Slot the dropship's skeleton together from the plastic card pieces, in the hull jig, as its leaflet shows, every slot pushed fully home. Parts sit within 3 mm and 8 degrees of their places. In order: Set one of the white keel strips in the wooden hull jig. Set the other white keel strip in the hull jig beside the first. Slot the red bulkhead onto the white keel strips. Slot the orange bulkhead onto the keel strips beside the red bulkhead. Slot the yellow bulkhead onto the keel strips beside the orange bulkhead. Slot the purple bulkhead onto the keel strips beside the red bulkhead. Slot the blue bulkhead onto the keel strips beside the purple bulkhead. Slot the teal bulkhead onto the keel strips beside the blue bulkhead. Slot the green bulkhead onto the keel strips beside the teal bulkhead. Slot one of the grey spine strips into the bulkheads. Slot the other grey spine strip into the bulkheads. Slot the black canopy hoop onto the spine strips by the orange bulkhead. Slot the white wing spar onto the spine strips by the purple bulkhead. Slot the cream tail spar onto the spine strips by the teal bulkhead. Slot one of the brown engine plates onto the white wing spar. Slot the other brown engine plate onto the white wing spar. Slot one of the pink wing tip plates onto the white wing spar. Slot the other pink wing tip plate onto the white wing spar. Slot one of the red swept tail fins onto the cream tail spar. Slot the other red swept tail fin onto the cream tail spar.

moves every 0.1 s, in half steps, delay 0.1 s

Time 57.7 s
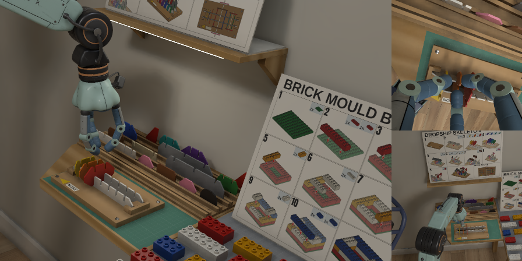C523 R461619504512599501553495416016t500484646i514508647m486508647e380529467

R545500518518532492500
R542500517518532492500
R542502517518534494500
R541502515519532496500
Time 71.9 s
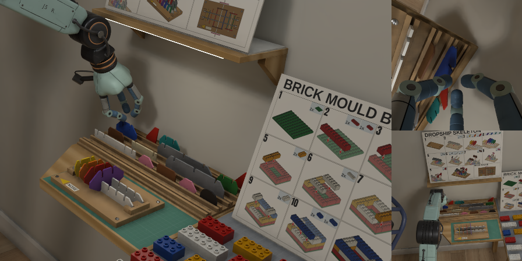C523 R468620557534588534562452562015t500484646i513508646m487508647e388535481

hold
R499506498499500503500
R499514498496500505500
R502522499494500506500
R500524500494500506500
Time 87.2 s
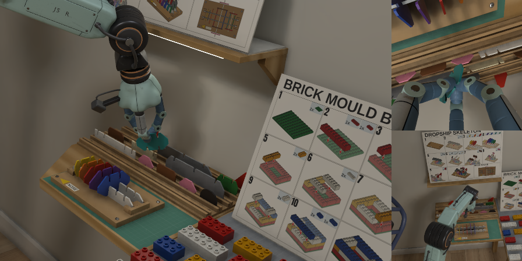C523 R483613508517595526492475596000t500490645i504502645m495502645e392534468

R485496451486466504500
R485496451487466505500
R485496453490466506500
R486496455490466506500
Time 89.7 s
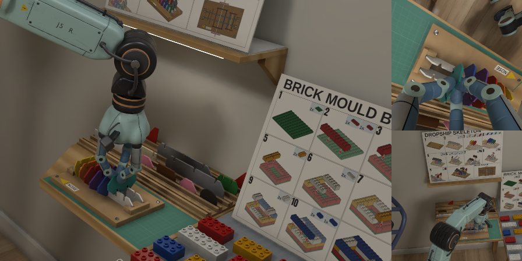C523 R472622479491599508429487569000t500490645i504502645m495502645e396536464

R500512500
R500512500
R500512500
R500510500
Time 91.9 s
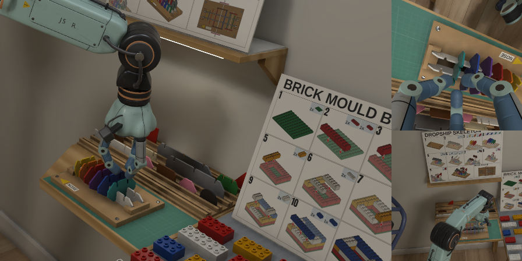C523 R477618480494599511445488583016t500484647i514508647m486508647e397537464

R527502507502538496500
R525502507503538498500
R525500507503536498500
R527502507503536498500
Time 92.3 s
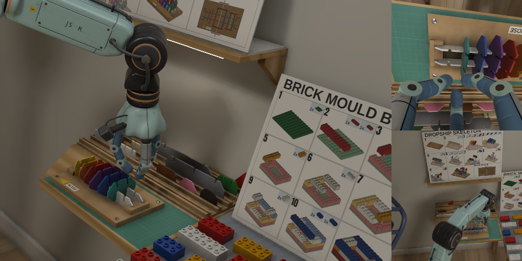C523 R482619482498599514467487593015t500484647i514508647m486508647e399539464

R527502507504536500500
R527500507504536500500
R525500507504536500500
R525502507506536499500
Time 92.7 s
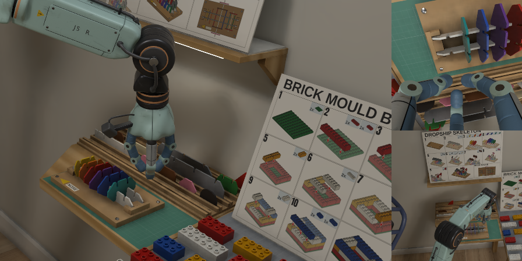C523 R488619483503599516494484599015t500484647i514508647m486508647e402541464

R525502507506536499500
R526502508506536499500
R526502508507536500500
R527502507507536500500
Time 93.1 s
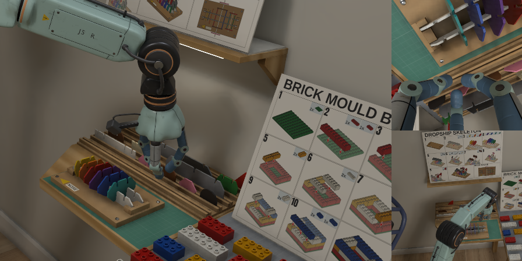C523 R494619485508598519521480596015t500484647i514508647m486508647e404543464

R527502507507536500500
R526500508507536500500
R525502507510534501500
R525502507510534501500
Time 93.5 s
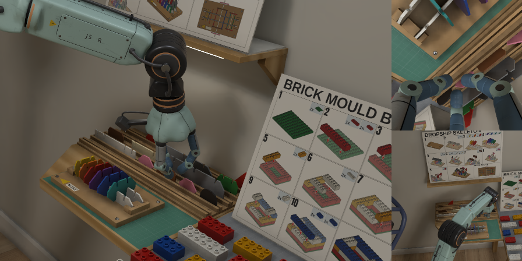C523 R500619487513597522546475585015t500484647i514508647m486508647e407545464

R525502507510536501500
R526500508510536501500
R526500508511536503500
R526502508511534503500
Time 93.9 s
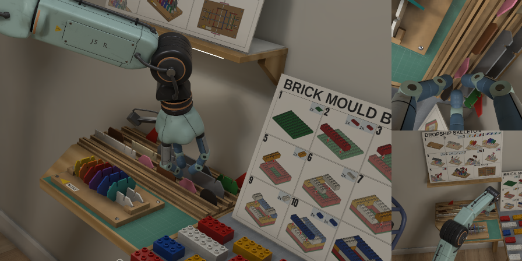C523 R506620489518595525569470566015t500484647i514508647m486508647e410548464

R527502507511534503500
R526502508511534503500
R526502508511534503500
R526502508513534502500
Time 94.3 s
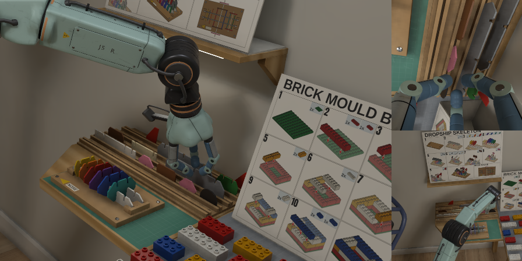C523 R511620490522594527583467546015t500484647i514508647m486508647e412550464

R526502508514534504500
R526502508514534504500
R526502508514534504500
R526502508514532504500
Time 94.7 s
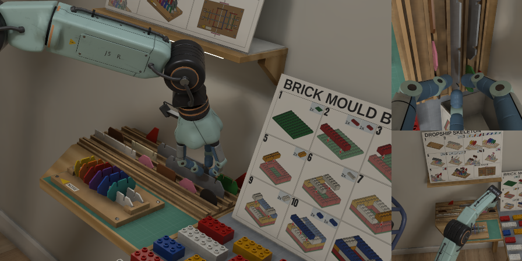C523 R518620493527591530593467517015t500484647i514508647m486508647e415554465

R526502508515534505500
R526502508515534505500
R526502508516532504500
R523502508514528504500
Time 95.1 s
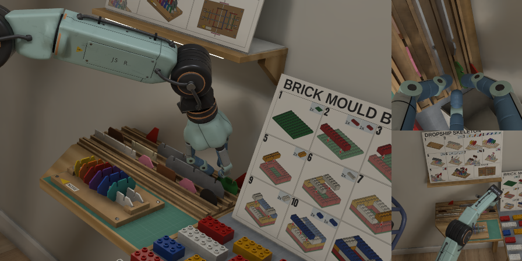C523 R523621494531589532595470493015t500484647i514508647m486508647e417557465

R522504506512526505500
R517506506511520503500
R514504504508516502500
R506506503504510502500
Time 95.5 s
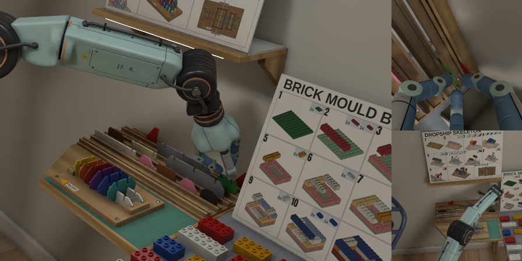C523 R527621496534587535593474473015t500484647i514508647m486508647e420560465

R504508502499504503500
hold
hold
hold
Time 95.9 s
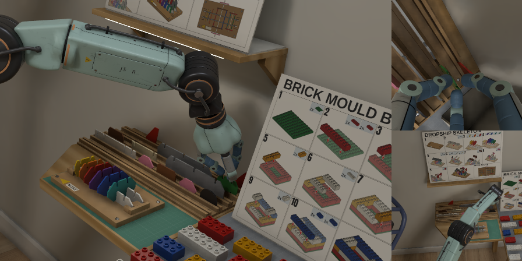C523 R528623496534588534592476470015t500484647i514508647m486508647e421561465

hold
R500506500499500503500
R499512503498500504500
R499520503496500505500
R501522502494500506500
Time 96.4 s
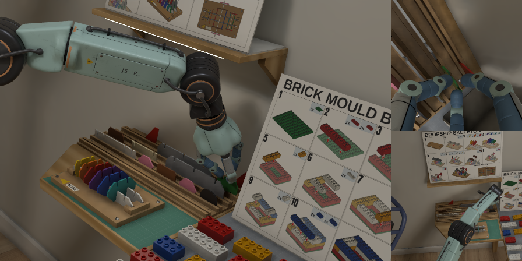C523 R528624496532589533593477470015t500484647i514508647m486508647e422562465

R501520502496500505500
R500514500498500504500
hold
R500502500
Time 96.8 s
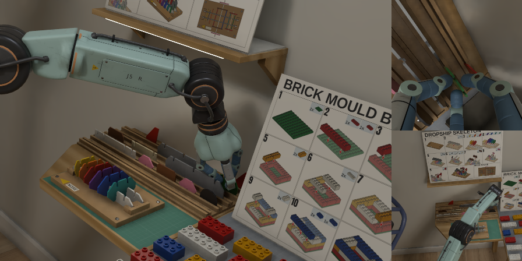C523 R528628496529591530593479471015t500484647i514508647m486508647e424566466

hold
Rt500506500i495498500m504498500
hold
Rt500506500i495497500m505498500
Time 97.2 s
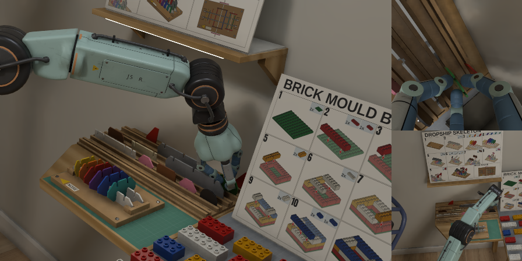C523 R528628496529591530593479471009t500488647i512507647m489506647e424566466

Rt500506500i499499500m505497500
Rt500506499i499499499m505497499
Rt500506499m506497499
Rt500508496i489494494m508496495
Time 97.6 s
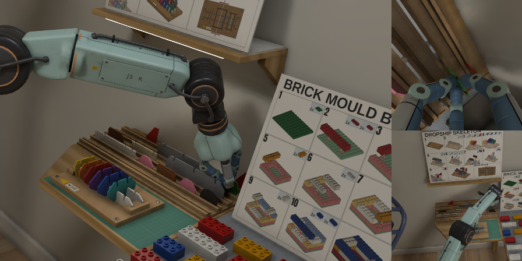C523 R528628496529591530593480471005t500492648i513507648m492504647e424566466

Rt500519487i473484481m523487482
Rt500530477i461478465m534481466
Rt500532474i460476460m536480462
hold
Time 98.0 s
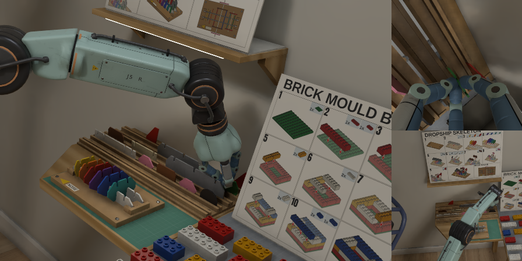C523 R527628496529591530594480471000t500494646i509506647m494501645e424566466

Ri462477461m535482464
hold
hold
R505496504502500496500
R505492504504500495500
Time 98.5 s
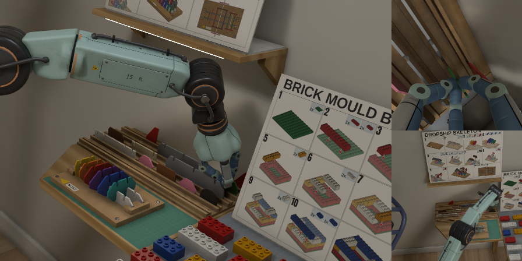C523 R527628496528591529594480472000t500494646i509506647m494501645e424566466

R502482503508502493500
R497472502510506494500
R489464497510514497500
R476462491507520505500t500529477i467478467m534483467
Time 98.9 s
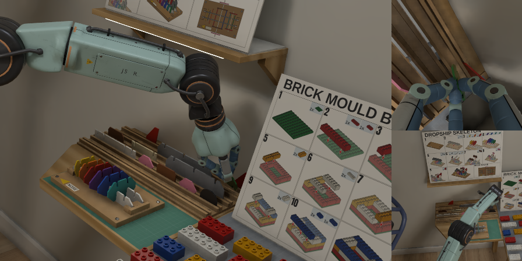C523 R526623496532589533592479467000t500494646i506506645m494501645e420560465

R466458485507526512500t500524483i473481476m528486476
R459464482504530519500t500523485i474482478m527487478
R457474481502532520500t500523484
R458490483500532521500
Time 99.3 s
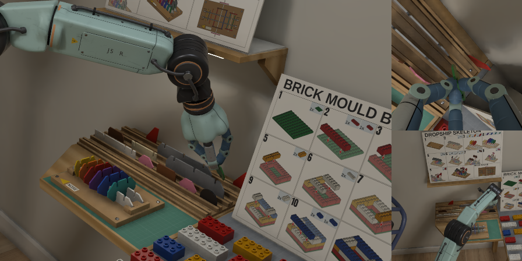C523 R519616492529591530586489449000t500494646i507506646m494501645e415554465

R458500483500532521500i474482477
R458504483499534519500
R458502483498534517500
R456502484497534518500
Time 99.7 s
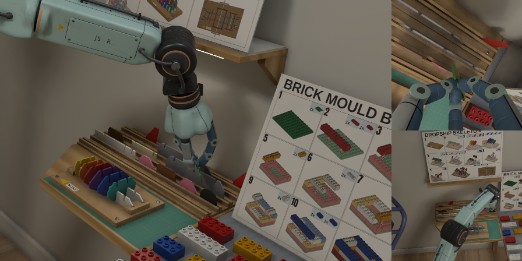C523 R509616488523594523571500429000t500494646i507506646m494501645e410548464

R458502483497534518500
R458502483497534518500
R458502483496534516500
R458502483496534516500
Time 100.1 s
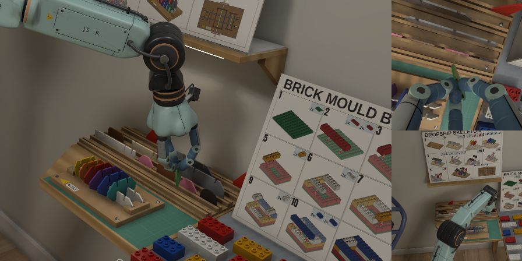C523 R499617484516597516550506413000t500494646i507506646m494501645e405544464

R458502483495534515500
R458502483495534515500
R459502485494534513500
R458502483494536513500
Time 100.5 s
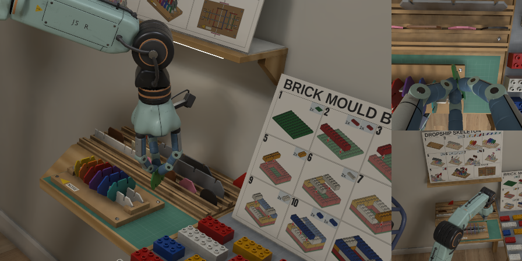C523 R489617480508599508522506403000t500494646i507506646m494501645e400539464

R459502485493534511500
R464502486493530511500
R471502489493524508500
R475502489495520507500
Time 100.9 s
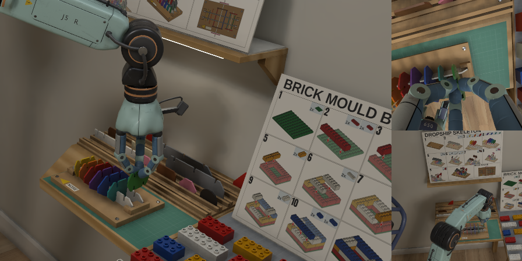C523 R481618477502600502498502400000t500494646i507506646m494501645e396537464

R484504493496514505500
R491512496
R497514499498502501500
hold
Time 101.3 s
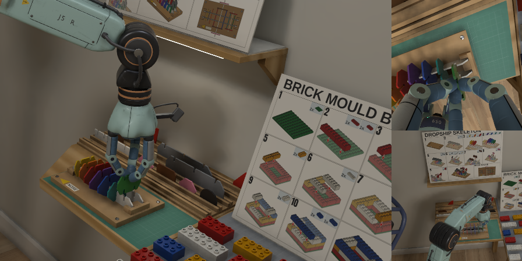C523 R478619476500600500492500400000t500494646i507506646m494501645e395536464

hold
hold
R501500502501500497500
R503502505501498495500
R503506505501498495500
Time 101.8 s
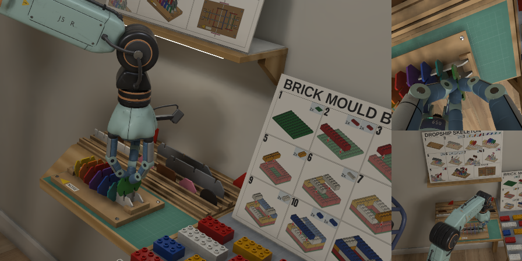C523 R479620476501600500492500400000t500494646i507506646m494501645e395536464

R501510502
R500512500
R500512500
R500512500
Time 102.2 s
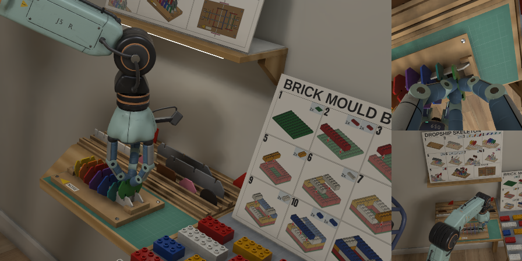C523 R479622476503600501492501400000t500494646i507506646m494501645e395536464

R500512500
R500512500
R500510500
R500510500
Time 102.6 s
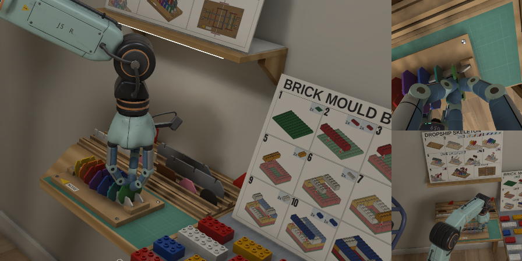C523 R479625476503600501492501400000t500494646i507506646m494501645e396536464

R500510500
R500508500
R500506500
Rt500526481i471480473m530485473
Rt500529478i468479468m533483468
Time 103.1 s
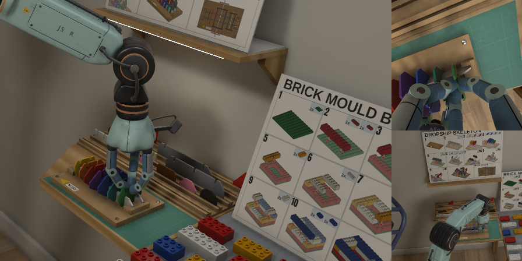C523 R479626476503600501493501400000t500494646i506506645m494501645e396537465

Rt500532475i465477464m535482464
Rt500526481i470480473m530485473
R500502500t500511494i487492492m513493492
R500500500t500499500i501500500m499500500
Rt500497500i502501500m498501500
R500498500t500496500i504502500m496503500
R500492500t500494499i507502500m495505500
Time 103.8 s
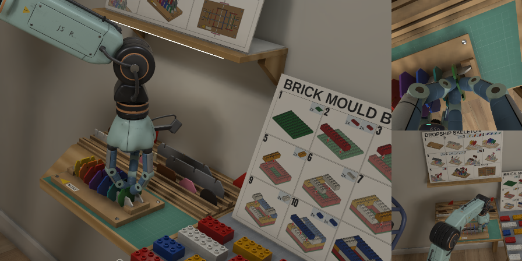C523 R479626476503600501493501400003t500491647i508507646m492501645e396537465

R500482500t500494500i508502500m495505501
R500470500500498500500i504500500m497504501
R503464501500496500500i500499500
R507474505501486497500m499502501
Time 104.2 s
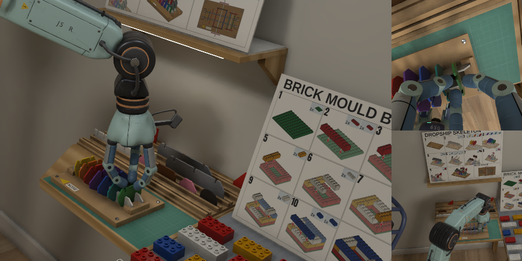C523 R479622476503600501493501400016t500485647i515509646m487506646e395536464

R512490509502476496500i499499501
R514500513502470496500
R516502512502466496500
R517502513503462494500
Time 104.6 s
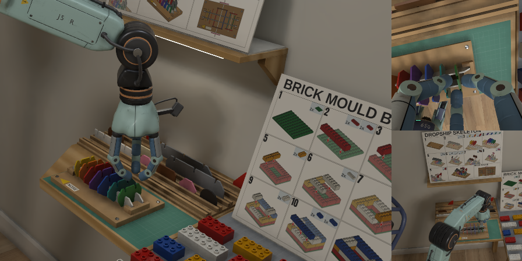C523 R481619478505600502509502400016t500484647i514508647m486508647e395536465

R517502513503462494500
R517500513501462495500
R517500513500464493500
R517502513502464492500
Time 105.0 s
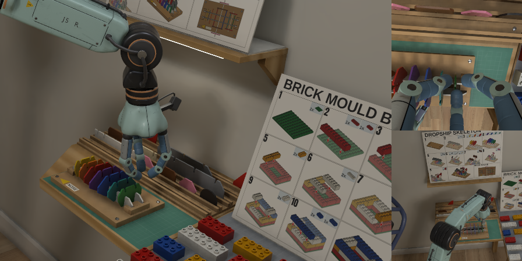C523 R485619481508599506540503408016t500484647i514508647m486508647e398538465

R515502514502464492500
R517500513500462493500
R517500513500462493500
R518500515499464491500
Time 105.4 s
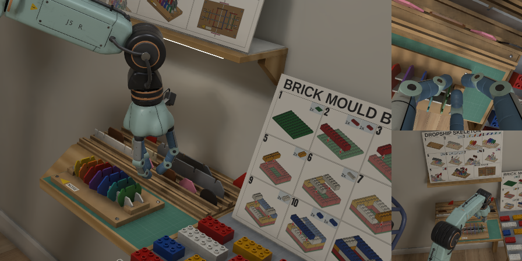C523 R489619484511599509561501421016t500484647i514508647m486508647e399539465

R517502513499464491500
R515502514499462491500
R517500513499464491500
R518500515498464489500
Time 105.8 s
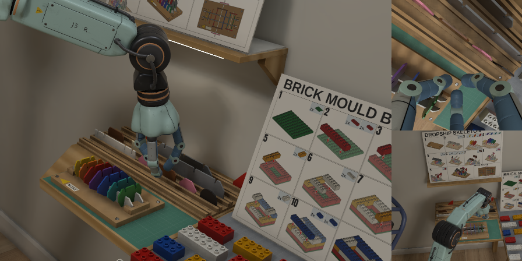C523 R492620487514598513580496441016t500484647i514508647m486508647e400540466

R517502513498464489500
R515502514499464491500
R515500514498464489500
R517500513498464489500
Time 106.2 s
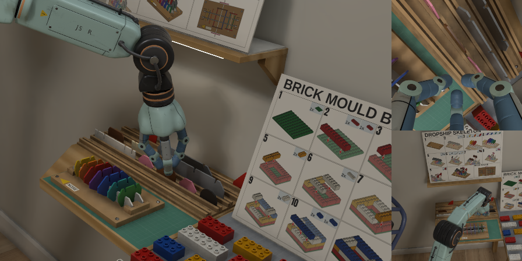C523 R496620490517597516593489465016t500484647i514508647m486508647e402541466

R517500513498466489500
R517502513497466488500
R515500514497464488500
R515500514497464488500
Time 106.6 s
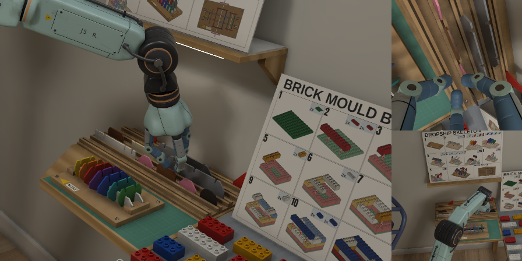C523 R500620494521596519598481491016t500484647i514508647m486508647e404543467

R517502513496464489500
R517502513495464487500
R515500514496466486500
R515500514496466486500
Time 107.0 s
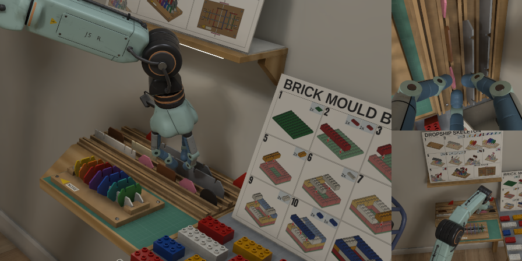C523 R504620497523595523594472518016t500484647i514508647m486508647e406545467

R517500513495466487500
R517502513495464487500
R514500513495466487500
R514500513495470487500
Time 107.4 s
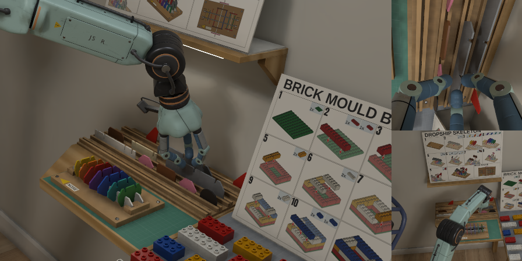C523 R507620500526593526583464543016t500484647i514508647m486508647e407546468

R511502512495474487500
R510502510497478490500
R508500507498482492500
R505502504497488495500
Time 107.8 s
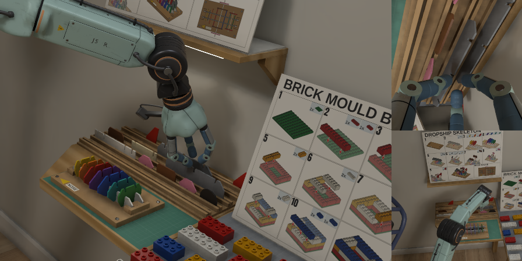C523 R510620503529591529567459562016t500484647i514508647m486508647e409548468

R502504503497494499500
hold
hold
hold
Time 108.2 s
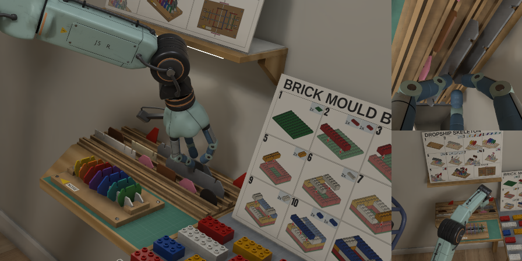C523 R511621503529591529564460565016t500484647i514508647m486508647e409548469

R500506500498500501500
R500514500498500504500
R500522500498500504500
R500526500498500504500
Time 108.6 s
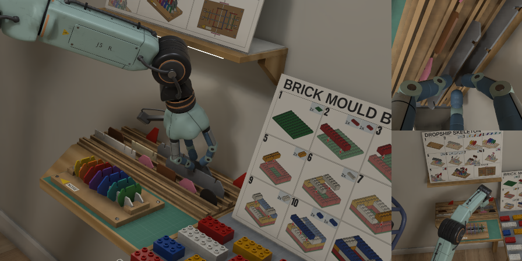C523 R511623503527592527565461566016t500484647i514508647m486508647e410549469

R501520502498500504500
R501514502498500504500
hold
hold
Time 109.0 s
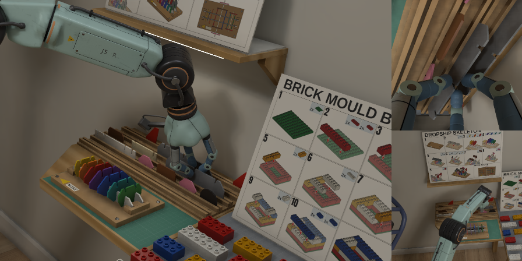C523 R511627503525593526566464566016t500484647i514508647m486508647e412551470

Rt500505500i495497500m504497500
hold
Rt500506500i495497500m505497500
Rt500501500i494497500m505497500
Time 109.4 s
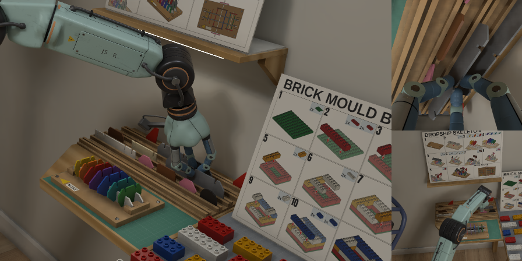C523 R511627503525593526566464566009t500488647i511506647m489506647e412552470

Ri494497499m505497499
Ri494496499m506496499
Rt500509496i490494494m509494494
Rt500522487i476486480m524486481
